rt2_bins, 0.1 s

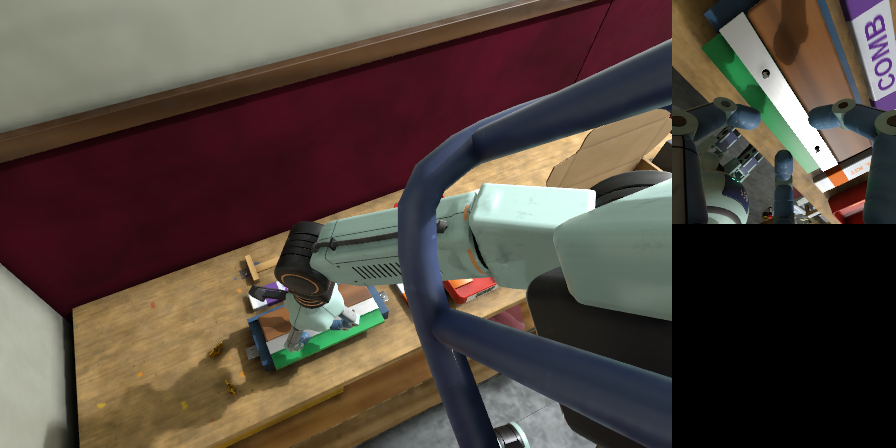R 340 322 86, 12 -1 -99, 56 -82 7, 46, tips 0 -31 133, 27 16 133, -27 15 132. Base. Camera 2 374 783, 61 -18 -77, -31 -95 -3

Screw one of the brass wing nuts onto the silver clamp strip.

0 125 146 128 128 131 124 173 128 128 128 128 128 128 128 128 128 128 128 128
